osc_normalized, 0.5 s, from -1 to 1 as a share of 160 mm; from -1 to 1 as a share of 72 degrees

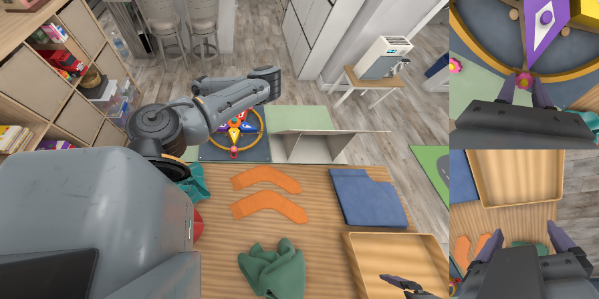R 628 -158 222, 14 2 -99, -2 -100 -2, 94. L 93 576 56, 0 0 -100, 30 -95 0, 35. Base. Head 86 63. Camera 165 63 782, 3 45 -89, 100 -7 0

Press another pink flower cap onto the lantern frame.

[0.000, 0.000, 0.000, 0.000, 0.000, 0.000, -1.00, 0.000, -0.004, -0.067, 0.000, 0.000, 0.000, 0.45, 0.000, 0.000, 0.000, 0.000, 0.000]
